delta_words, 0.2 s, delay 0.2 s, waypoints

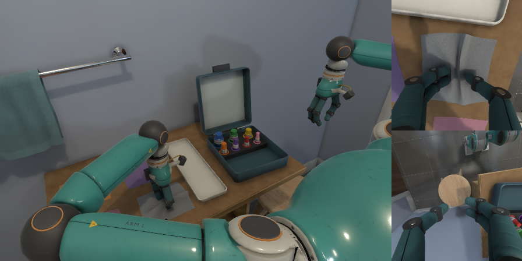R 409 452 751, 0 100 -1, -91 -1 -41, 31, tips 0 -24 146, 12 23 147, -12 23 146. L -123 576 529, 0 100 1, 48 1 -88, 28, tips 0 24 145, 12 -21 146, -12 -20 146. Camera 593, -3 54 84, 100 5 0

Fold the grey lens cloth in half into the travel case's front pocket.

R right 0 open 1t500499500i500499500m500500500 L left 2 down 2 away 4 tipleft 1 close 12t500493498i500504499m500505499
